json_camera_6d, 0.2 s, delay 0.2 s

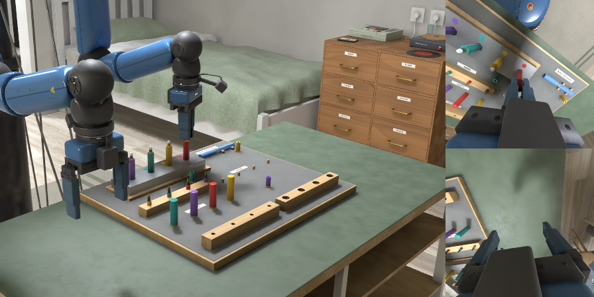R -226 96 1120, -2 93 36, -68 25 -69, 94. L -93 -38 1575, -3 93 36, 34 -33 88, 11. Base. Camera 1474, 3 -93 -36
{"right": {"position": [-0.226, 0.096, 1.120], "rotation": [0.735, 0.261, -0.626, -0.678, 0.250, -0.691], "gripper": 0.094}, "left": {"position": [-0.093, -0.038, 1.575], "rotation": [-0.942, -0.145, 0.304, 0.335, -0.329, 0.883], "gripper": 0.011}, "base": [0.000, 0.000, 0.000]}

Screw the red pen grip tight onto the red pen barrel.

{"right": {"position": [-0.226, 0.096, 1.120], "rotation": [0.735, 0.262, -0.626, -0.678, 0.250, -0.691], "gripper": 0.094}, "left": {"position": [-0.093, -0.038, 1.575], "rotation": [-0.940, -0.146, 0.308, 0.340, -0.330, 0.881], "gripper": 0.026}, "base": [0.000, 0.000, 0.000]}
